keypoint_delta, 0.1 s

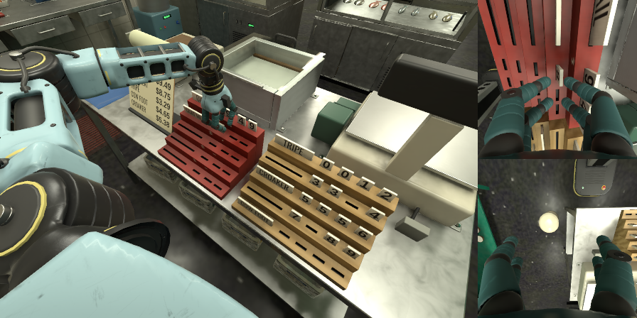R 533 260 -93, 0 100 0, -78 0 63, 112, tips 19 -66 131, 19 66 131, -19 66 131, -19 -66 131. L -53 440 513, 10 99 13, 62 -17 77, 18, tips 19 17 131, 19 -17 131, -19 -14 131, -19 14 131. Base. Head 39 50. Camera 600, 0 77 64, 100 0 0

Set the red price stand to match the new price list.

R500500500 L533495449496500496502498504t500496500i500504500m500501500r500499500 B500500500
